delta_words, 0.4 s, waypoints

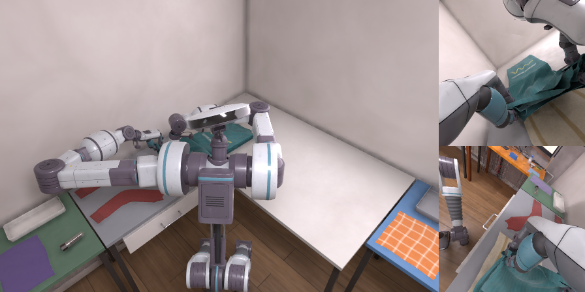R -294 1168 1175, 18 97 17, -72 25 -65, 0, tips 20 42 153, 32 61 155, 6 63 155. L -416 1168 1324, 18 97 17, -72 25 -65, 1, tips 20 -40 154, 29 -61 154, 5 -62 154. Base. Camera 1292, -3 66 75, 100 5 0

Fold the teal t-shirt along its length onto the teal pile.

R right 24 up 37 away 19 tipaway 1 tipright 1t504528490i497483493m500491495 L right 25 up 37 away 20 tipaway 1 tipright 1 close 1t504471490i499518492m502508496
